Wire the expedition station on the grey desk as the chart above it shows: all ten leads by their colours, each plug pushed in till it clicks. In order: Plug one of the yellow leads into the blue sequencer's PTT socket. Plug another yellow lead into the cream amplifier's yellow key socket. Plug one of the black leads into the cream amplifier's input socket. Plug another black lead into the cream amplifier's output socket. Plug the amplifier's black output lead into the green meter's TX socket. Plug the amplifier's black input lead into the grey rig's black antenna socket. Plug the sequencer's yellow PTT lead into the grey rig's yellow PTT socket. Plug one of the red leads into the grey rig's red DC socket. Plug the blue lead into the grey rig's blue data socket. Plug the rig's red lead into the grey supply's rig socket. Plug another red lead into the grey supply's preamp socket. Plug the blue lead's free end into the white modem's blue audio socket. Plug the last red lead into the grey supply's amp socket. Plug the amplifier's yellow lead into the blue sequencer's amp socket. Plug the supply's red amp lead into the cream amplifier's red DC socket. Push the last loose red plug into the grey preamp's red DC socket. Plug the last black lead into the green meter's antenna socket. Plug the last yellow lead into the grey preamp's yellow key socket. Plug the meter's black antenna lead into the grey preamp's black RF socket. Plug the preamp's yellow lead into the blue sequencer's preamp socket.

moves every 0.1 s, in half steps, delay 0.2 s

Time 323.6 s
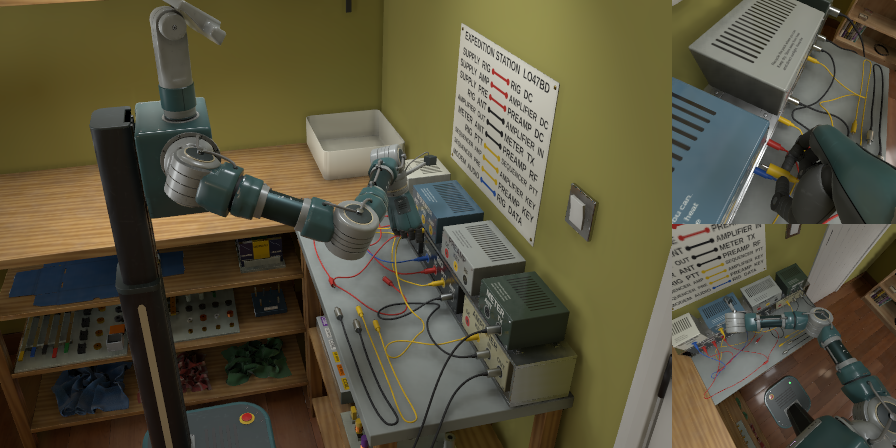C530 R550723621521588542519538410001t518535606i518557608m506546562r490544555l478542550e505675549

R510498502
R511498504500502500500
R509498505
hold
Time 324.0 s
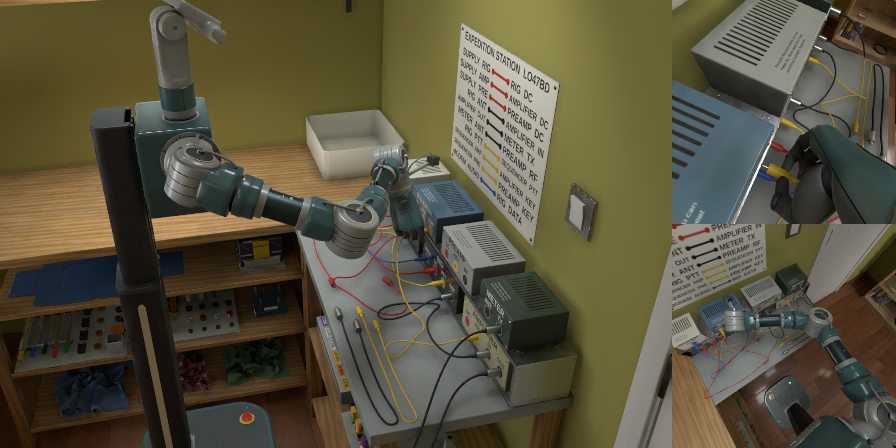C530 R552723621522588542518538409001t518535606i518557608m506546562r490544555l478542550e505675549

R503498501t501512494i502489493r500499501l501500501
Rt502514492i503486492
Rt502516491i503485490
Rt503518489i504483489
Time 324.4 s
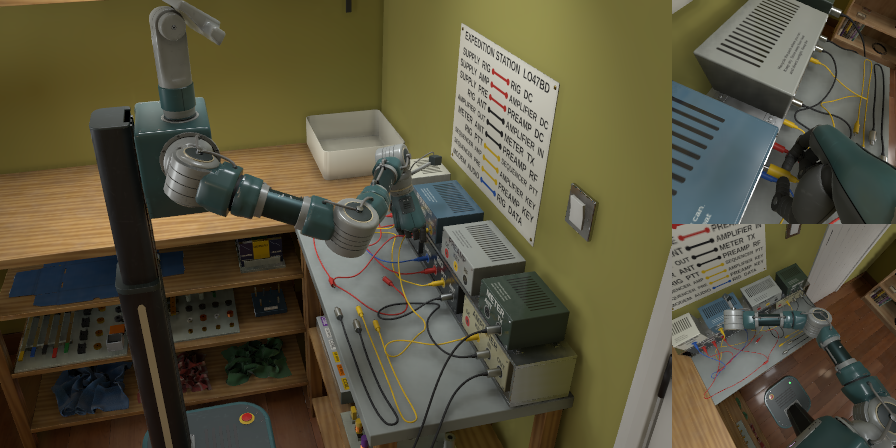C530 R553723621522588541518538409001t517536606i518557608m506546562r490543556l478542551e505674550

Rt504521486i505480486
R504498505499504498500t504522485i505479485
R509498505499506498500
R512498503500508500500t504522486
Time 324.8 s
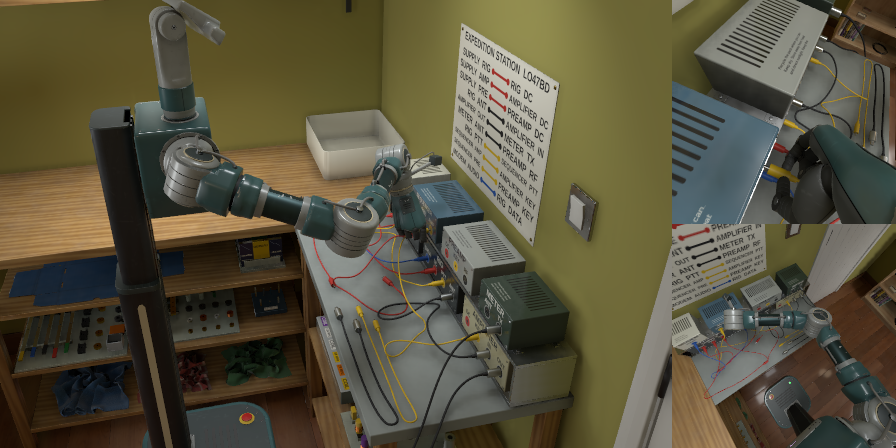C530 R553723621522588541517538409000t517536606i518557608m506546563r490543556l478542551e505674550

R515496504500510500500
R518496505
R520496504501506497500
hold
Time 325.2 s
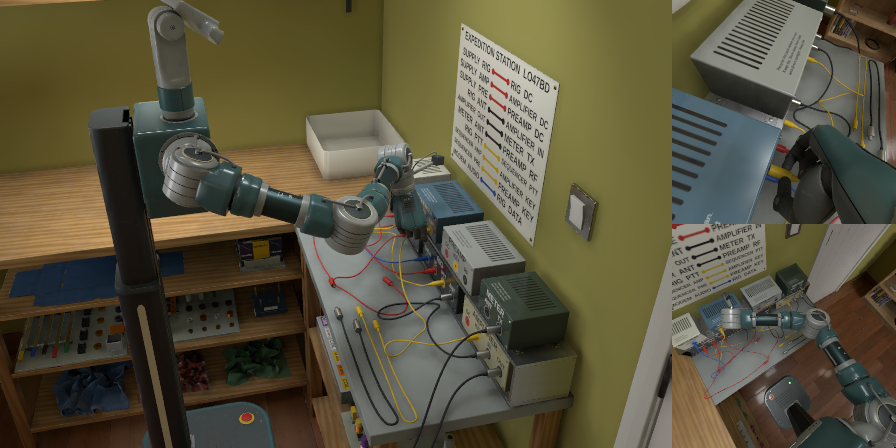C530 R554723622524589540512538408000t515536606i518557608m506546563r490543556l478542551e506674553

hold
R504498500500500500500t505516490i504483490
R500498500t502506497i501494497
R497498499t500499500i500500501
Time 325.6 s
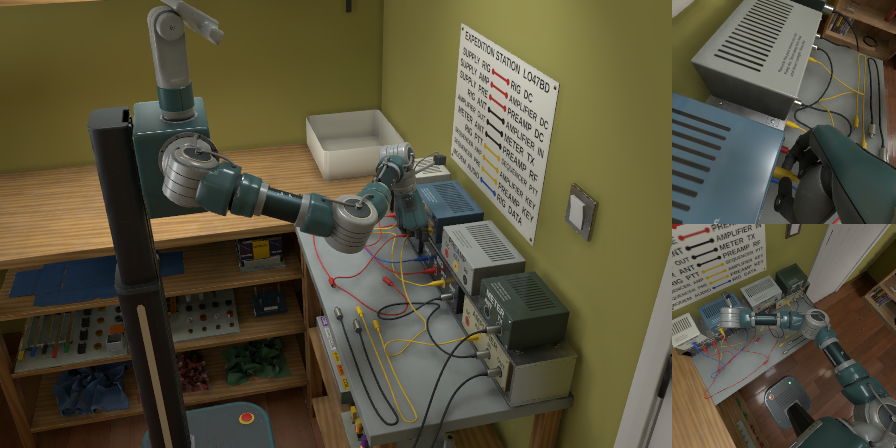C530 R555723622525588540510538408000t515536606i518557608m506546563r490543556l478542551e506674554

R496498500t500499500i500501500
Rt500498500i500502500
Rt500498500i500502499
R492492497t500494500i499506499m500499502r500499501l500499501
